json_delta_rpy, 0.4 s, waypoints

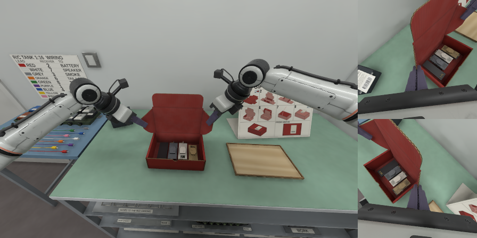R 591 -115 184, 31 27 -91, 66 -76 0, 2. L 585 179 166, 44 -37 -82, -65 -76 -1, 2. Base. Head 2 38. Camera 155 4 532, 79 3 -61, 4 -100 0

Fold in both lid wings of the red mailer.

{"right": {"position": {"x": -11.4, "y": 25.7, "z": -9.4}, "rotation": {"roll": 3.6, "pitch": -4.6, "yaw": -34.4}, "grip": 0.00}, "left": {"position": {"x": -12.0, "y": -32.4, "z": -8.7}, "rotation": {"roll": -3.4, "pitch": -4.8, "yaw": 33.7}, "grip": 0.00}, "base": {"forward": -0.1, "left": 0.0, "turn_left": 0.0}}
